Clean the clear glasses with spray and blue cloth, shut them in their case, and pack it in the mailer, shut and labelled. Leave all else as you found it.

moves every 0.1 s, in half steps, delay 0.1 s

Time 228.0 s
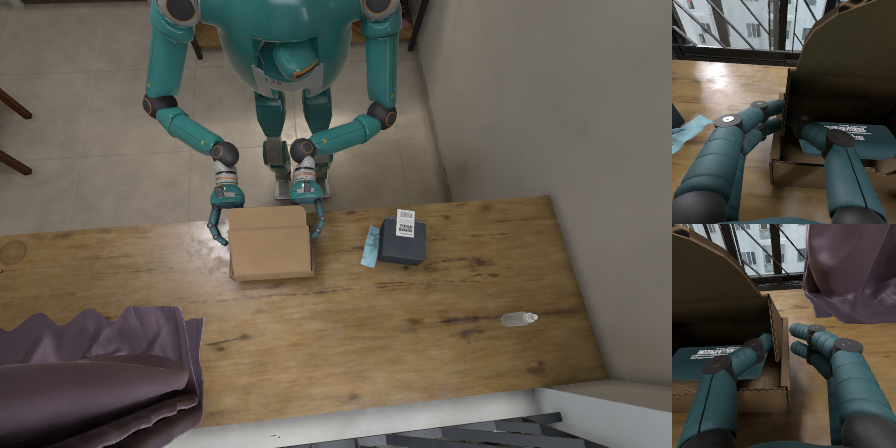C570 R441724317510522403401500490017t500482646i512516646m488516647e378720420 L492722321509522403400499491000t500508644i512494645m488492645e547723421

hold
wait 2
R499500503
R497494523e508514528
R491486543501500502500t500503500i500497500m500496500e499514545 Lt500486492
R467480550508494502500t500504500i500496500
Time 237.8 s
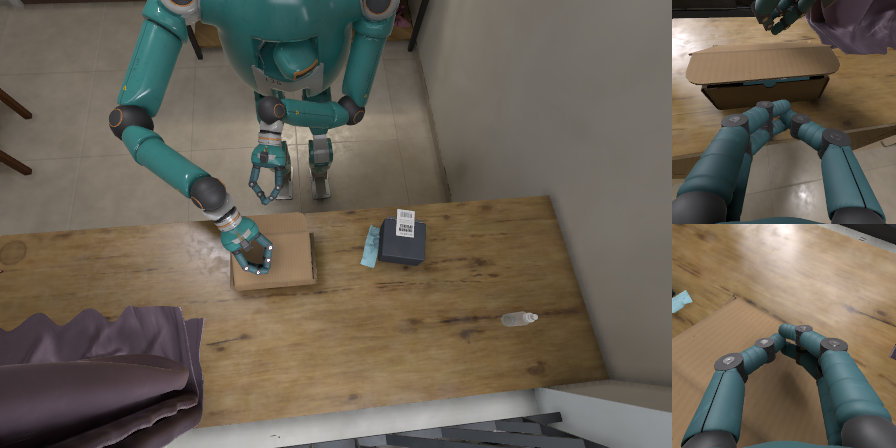C570 R467717293541576450423500437000t500493645i512502646m488503646e390681374 L462715344492551414400500509000t500504644i512499645m488499646e522726425

R527516441505502504500 L500490493m500506497
R521518454502502503500 Lt500497498i500502499m500502499
R515518467501502502500 Lt500501500i500499500m500499500
R507514481501502502500 Lm500499500
R502506492
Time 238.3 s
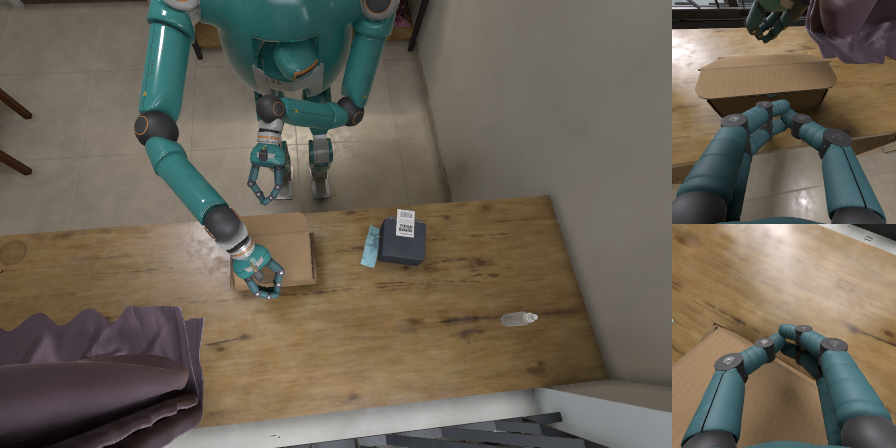C570 R473721282538579452422500438000t500493645i512502646m488503646e404678369 L462714343492550414400500509000t500506645i512498646m488498646e522725425

Lt500499499
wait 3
R500502500
R499502498 L500502500
hold
hold
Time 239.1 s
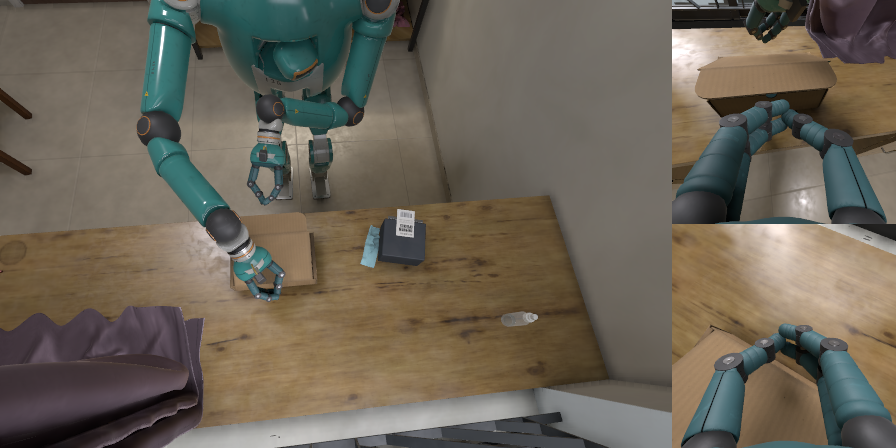C570 R472721281538579452422500438000t500493645i512502646m488503646e405678369 L462714343492550414400500509000t500506644i512497646m488497646e522725425

R497522499500506500500 L508500486500506500500
R493542497500510500500 L516498472500512500500
R495548499500510500500 L515498470501512502500
R494542501500510500500 L509500473500508500500
R495530510 L505504478500504500500
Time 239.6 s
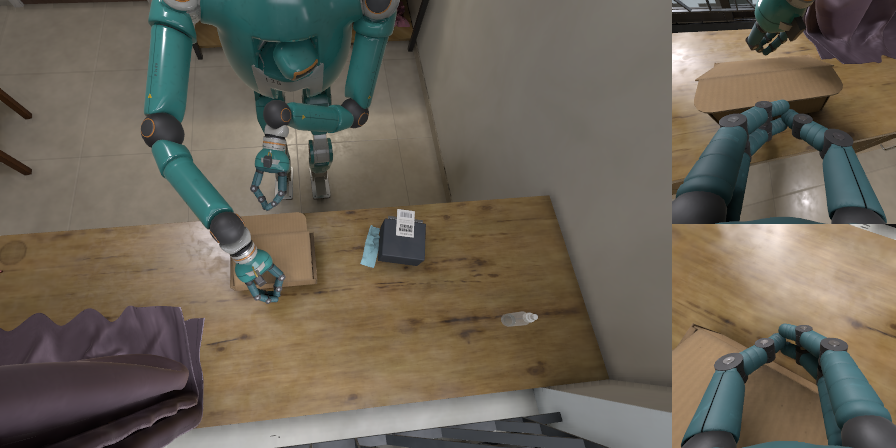C570 R471729281535579449418500443000t500493645i512502646m488503646e406683370 L465714338486550415401500516000t500506644i512497646m488497646e527724422

R498516515500502500500e484508505 L504506484
R497508511e488502503 L503516489496500500500i500501500e513502499
Re495502503 L504528491491500501500t500493497i500504498m500504498
L504534491483498503500t500488495i500509496m500508496
L504536488477498505500t500487494i500509496m500509496
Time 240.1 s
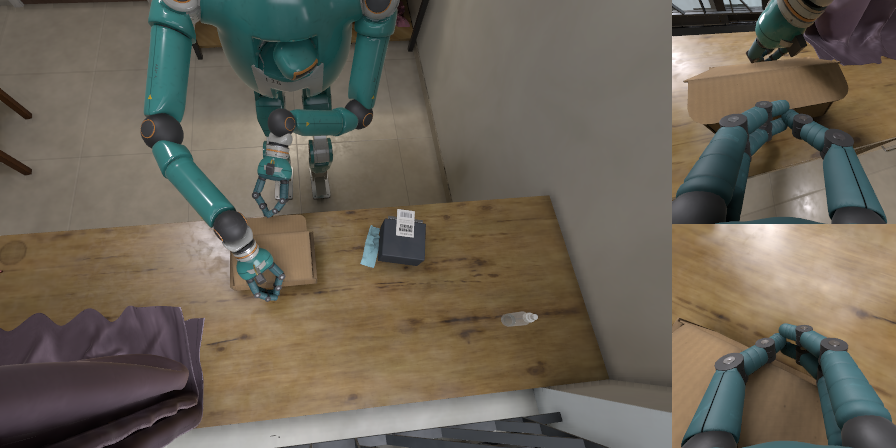C570 R471732283534579448416500445000t500494644i512503646m488503646e404683371 L465717334484546412402500518000t500506644i512498645m488498645e530726424

L507536484470498504500
L506530480465498505500
L504522476470500504500t500489494i500507496
L505512474479500504500t500492495i500505497m500505497
L505502469489500502500t500498499i500500499m500500499e505494485
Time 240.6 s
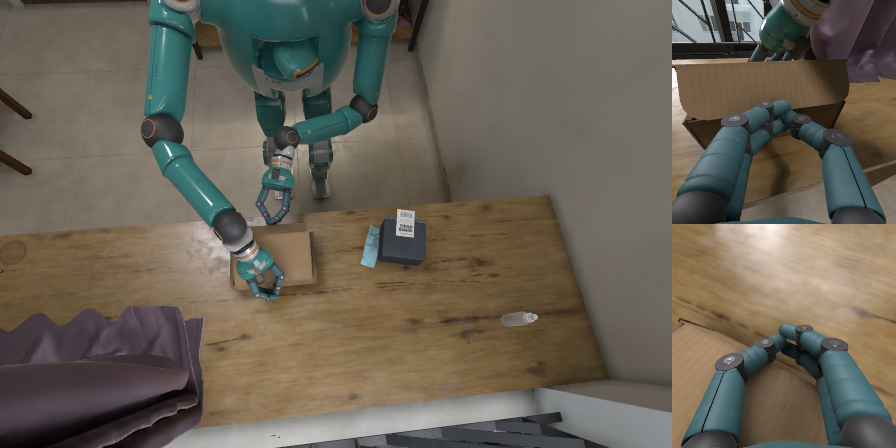C570 R471732283534579449416501445000t500494644i512503646m488503646e404683371 L465724330483520404402500518000t500504644i512499645m488499645e534729431

L505492466498500501500t500501500i500498501m500498501e503490470
L504486467512498497500t500498499i500500501m500501500e498484462
L502486473527498495500t500493497i500505499m500505498e491480454
L501490478534500494500t500488494i500508497m500509496e489476451
L500498484534500494500t500488494e487476456
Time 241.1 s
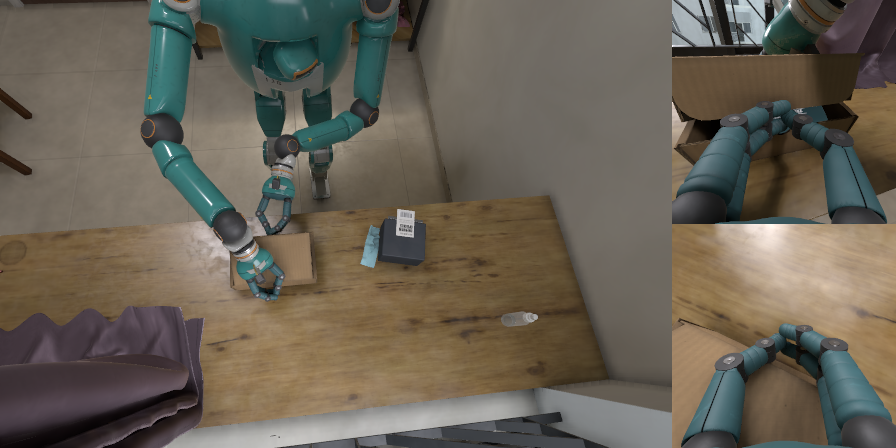C570 R471732283534579449416501445000t500494644i512503646m488503646e404683371 L466722323483530406402500517000t500505644i512499645m488498645e533724421

L499500491521500496500t500488494
Lm500508496
hold
hold
L499502498515500498500
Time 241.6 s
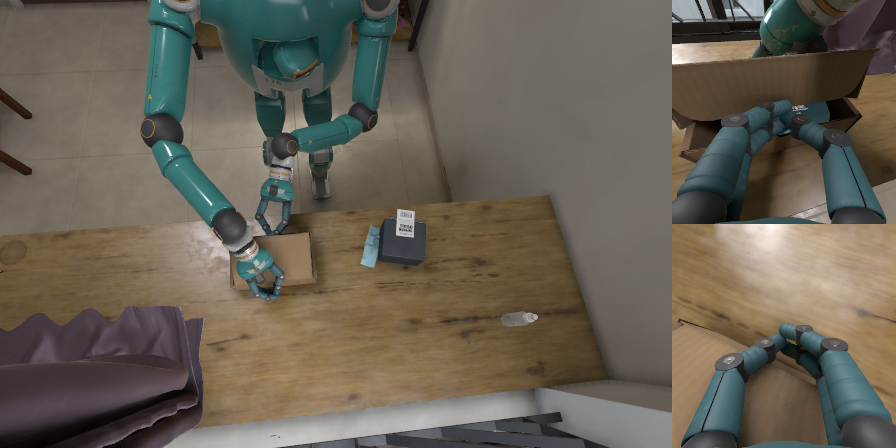C570 R471732283534579449416501445000t500494644i512503646m488503646e404683371 L466722322484542411402500518000t500504643i512500645m488499645e532722417

R499510503497500499500 L499502498527500495500t500495498i500502499m500503499
R498508504487500494500 L499502498529500494500t500501500i500497501m500498500
R496506505478500487500 L499502498532500495500m500498501
R497504507475500485500 L500502500532498495500
R495504508475500485500 L500500500529498494500t500500499e479474466
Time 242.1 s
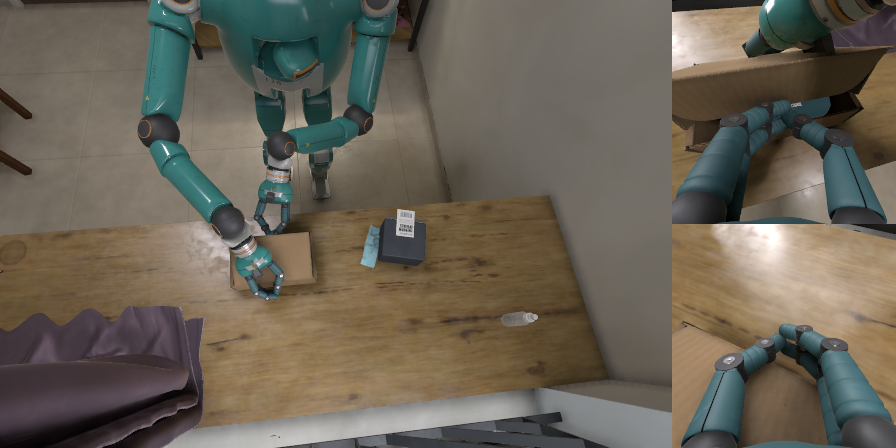C570 R471731283540568439416501446000t500494644i512503646m488503646e398689375 L466723322486565425402500518000t500506644i512499644m488497646e526717410

R495504510476498487500 L500502500518500496500
R495504510480498491500 Li500497502
R496506509
R497508507493498497500
R496506500486500492500
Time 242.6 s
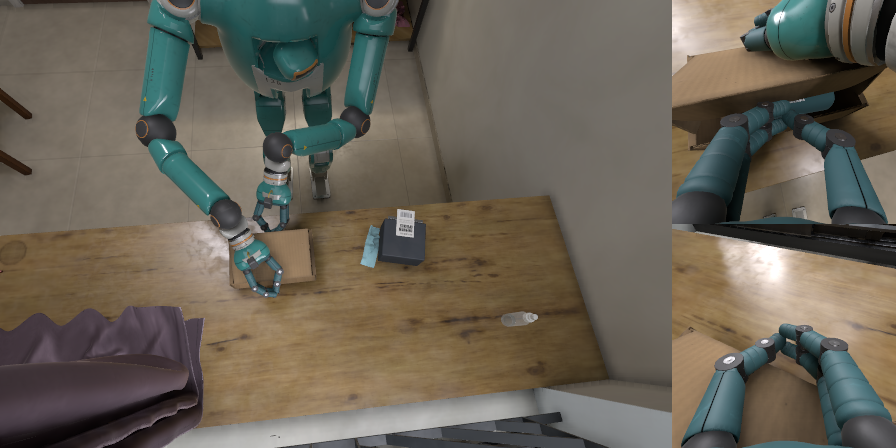C570 R471730284546556431416501445000t500494644i512503646m488503646e394695379 L466723323487571431402500518000t500506643i512499645m488497646e525715407

R495506499476500487500 Lt500500501m500501500
R495504496471500483500 L501498497t500500501i500497501
R495504496471500483500 L501498497t500500501
R497508499479498489500 L500502504494500501500t500500499i500497501
R497510499490500495500 L500504512488500503500
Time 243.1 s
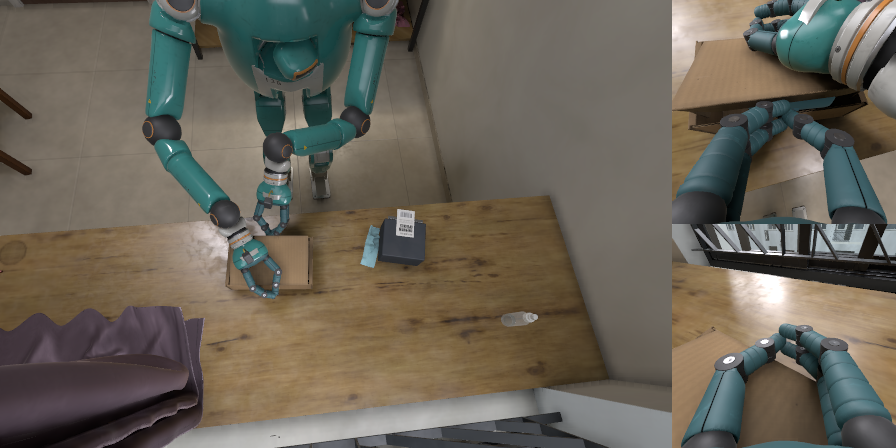C570 R471728283551537422417500445000t500494645i512503646m488503646e394703386 L466724324487570430402500518000t500507644i512498645m488498646e526716408

R498510492490500495500t500504499i500497499m500497499 L499506517487500501500
R500510484488500491500t500509496i500493497m500493497 L498508520491500501500
Rt500513493i500490495m500490495 L498506513496500500500
Lt500499500
R499508498497500499500 L498500501
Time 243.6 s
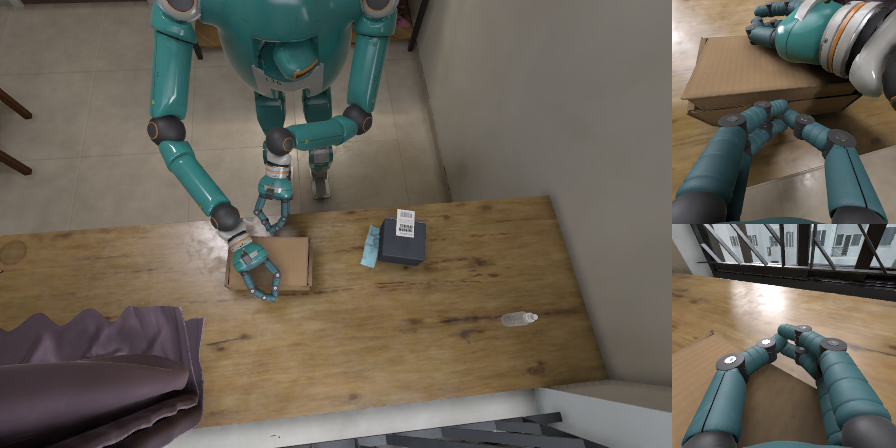C570 R471729281552531421416500445000t500496644i512501645m488501645e396704386 L466724327486564425402500518000t500507644i512496646m488498646e527719413

hold
R497504499 L500500500i500501500
R496482500 L508490498500502500500t500499500
R489460502500502500500e479486496 L517478497500504500500
R473444509504506502500t500511495 L515464498500506500500
R451442520509508504500 L510456494500508500500e514484477
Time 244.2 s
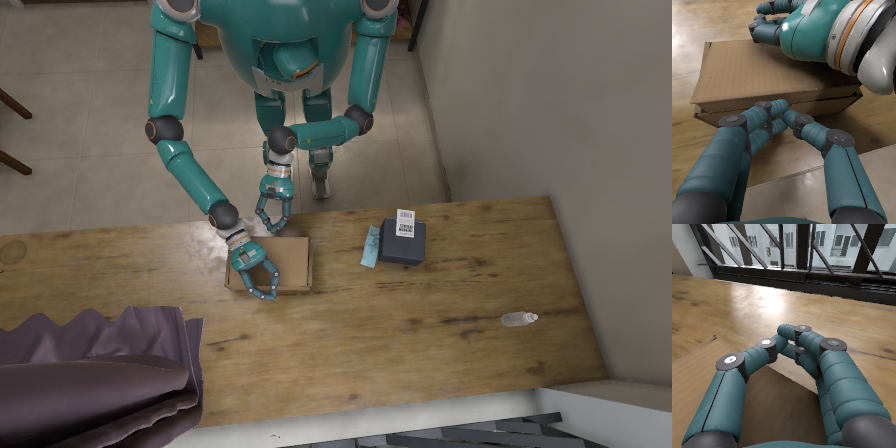C570 R469723281551531420416500446000t500496644i512501645m488501645e391702386 L468721327485564425402500520000t500507644i512497646m488498646e529718411

R437450527515512505500 L502454480500510500500
R431454528517514508500 L496458467500512500500
R429460529517514508500 L495476456501510502500
R431462528517512508500e445462506 L493494450500510500500i500502500
R437466524516512507500t500508496i500493497m500493497e453460503 L493508455500508500500i500502499
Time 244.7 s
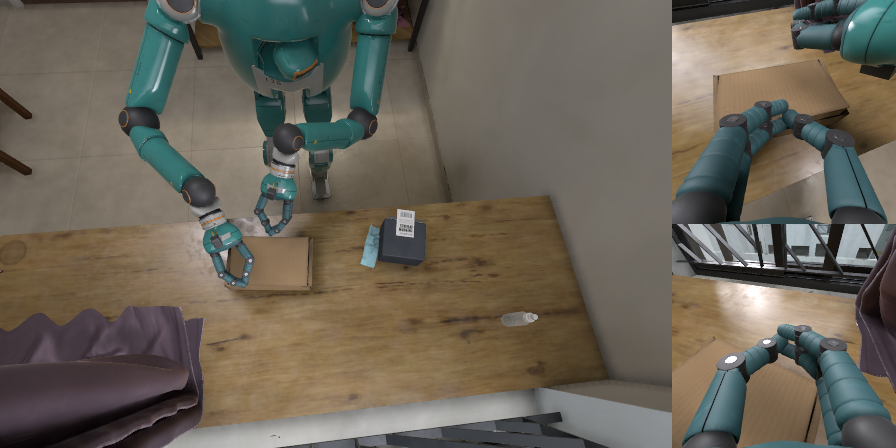C570 R451710289539545420410501457000t500496644i512501645m488501645e376695389 L468711319477565427404500530000t500507644i512497646m488498646e530712403

R445468522513510506500t500502499i500498499m500498499 L496514463500506500500
R453476519511508507500t500498500i500501500m500501500 L496522479t500498500
R462480514509508506500i500501500m500501500 L499528494
R479488508 L499530503
L500528507
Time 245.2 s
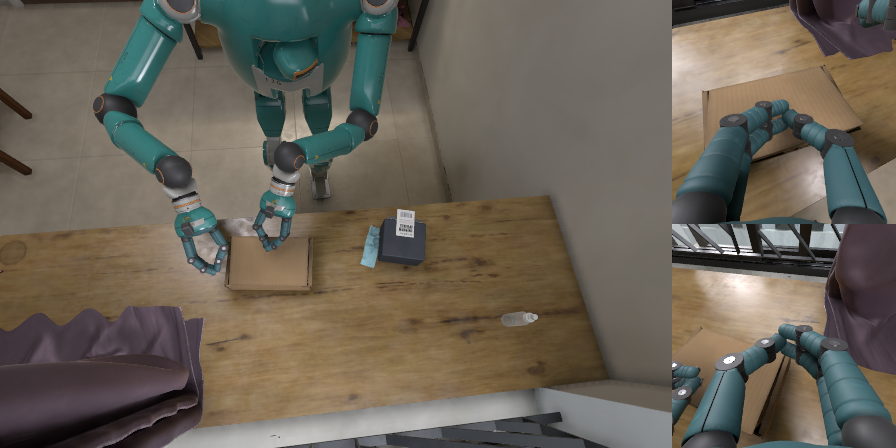C570 R437703294529556422406500465000t500494644i512503646m488503646e368688390 L467717312475565428406500533000t500506644i512497646m488498646e530711402

R500502500502500499500 L500524507
Rt500501500 L500524504e510508508
L500526504
L501524502
Ri500499500m500499500 L501520502
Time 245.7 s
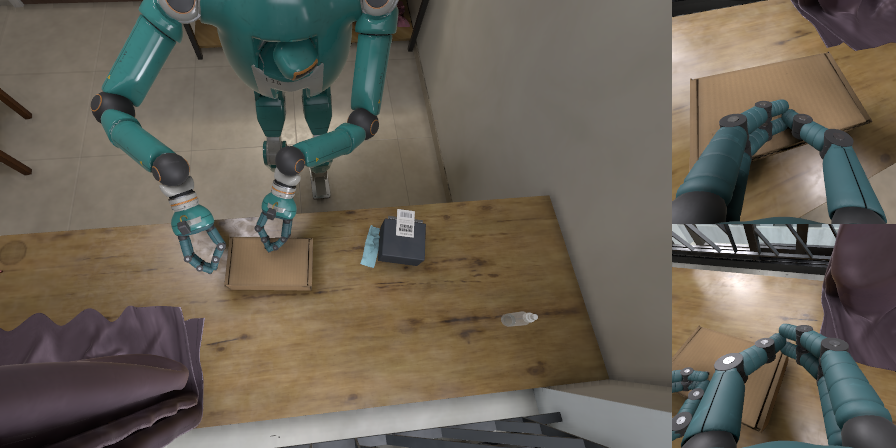C570 R437703294529556422406500465000t500494644i512503646m488503646e368688390 L466723313475564428406500533000t500506644i512497646m488497646e531714405

Rt500501500 L499516503
hold
Lm500501500
hold
L501516502
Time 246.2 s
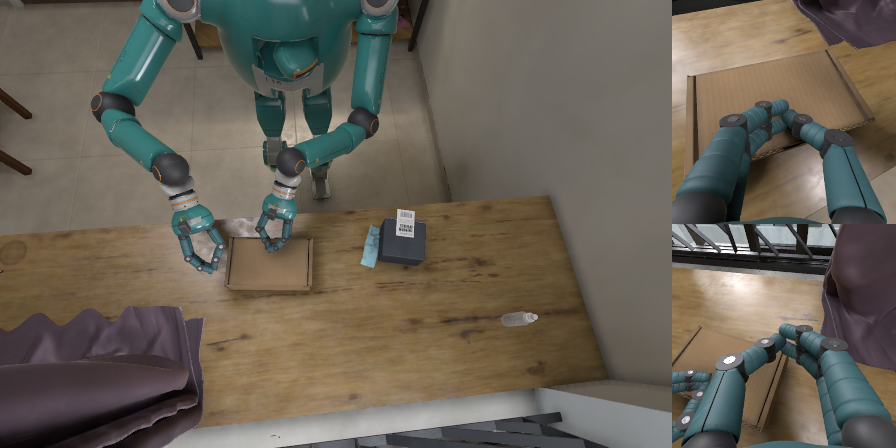C570 R437703294529556422406500465000t500494645i512503646m488503646e368688390 L467724313475563427406500533000t500506644i512497646m488498646e531714405

hold
hold
R501496497
R500496496
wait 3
L504488502
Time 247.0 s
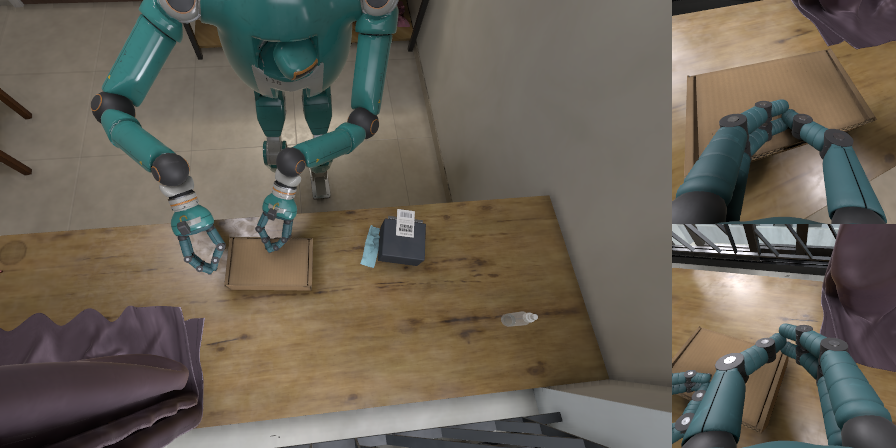C570 R437703294529556422406500465000t500494645i512503646m488503646e368688390 L467724313475563427406500533000t500506644i512497646m488498646e531714405

L515464502504498495500
L545454505503496486500
L575470515507492477500e535486484
L592492521508488471500e544490492
L598506522509488469500e547496500
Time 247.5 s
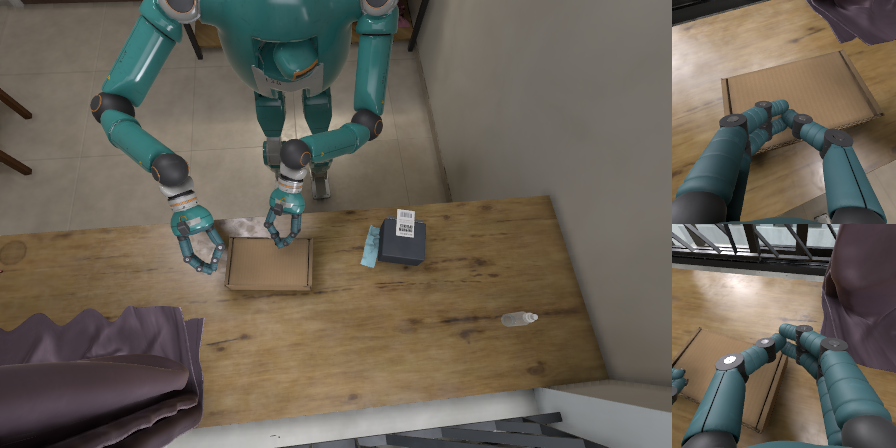C570 R437702293529556422406500465000t500494645i512503646m488503646e368688389 L479717316486569429405511529000t500506644i512497646m488497646e537711402

L598512522509488469500e546498502
L596516523510488470500e545498505
L596512523510488470500e545496505
L597514521509488469500e545494505
L594522515509488469500e544494506
